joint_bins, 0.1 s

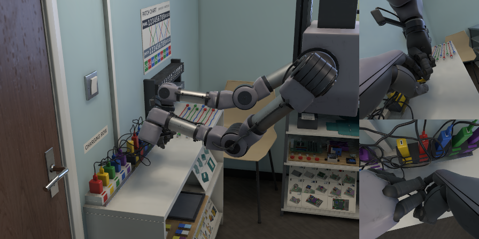R joints 51 -16 46 2 -93 53, 621 -37 84, -44 57 -70, 62 -37 -69, 1, tips 15 34 108, 22 55 109, 5 45 64, -12 42 58, -28 40 52. L joints 37 -11 65 50 -73 -50, 633 -28 97, 1 -52 -86, -52 73 -44, 22, tips 20 -29 124, 22 -66 125, 5 -66 125, -11 -32 67, -26 -32 61. Torso joints 457. Base. Camera -57 1461 785, 35 -87 -34, -93 -37 -3

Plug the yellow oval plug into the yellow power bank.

128 128 128 128 128 128 0 128 128 128 128 128 128 128 128 128 128 128 128 128 128 128 128 128 128 128 128 128 0 128 128 128 127 132 125 128 128 128 128 128 128 128 128 128 128 128 128 128
